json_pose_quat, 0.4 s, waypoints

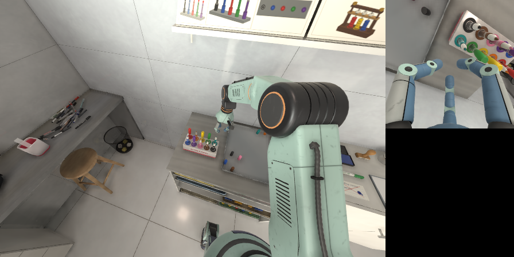R 535 213 179, -3 0 -100, 3 100 0, 30, tips 0 -23 146, 20 11 146, -20 11 146. Base. Camera 41 233 787, 58 19 -79, 31 -95 0
{"arm": {"position": [0.535, 0.213, 0.179], "rotation": [0.013, -0.013, -1.000, 0.002], "gripper": 0.030, "thumb": [0.000, -0.023, 0.146], "index": [0.020, 0.011, 0.146], "middle": [-0.020, 0.011, 0.146]}, "base": [0.000, 0.000, 0.000]}

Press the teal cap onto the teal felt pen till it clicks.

{"arm": {"position": [0.626, 0.078, 0.136], "rotation": [0.029, -0.148, -0.989, 0.008], "thumb": [0.000, -0.023, 0.147], "index": [0.020, 0.012, 0.146], "middle": [-0.020, 0.012, 0.146]}}
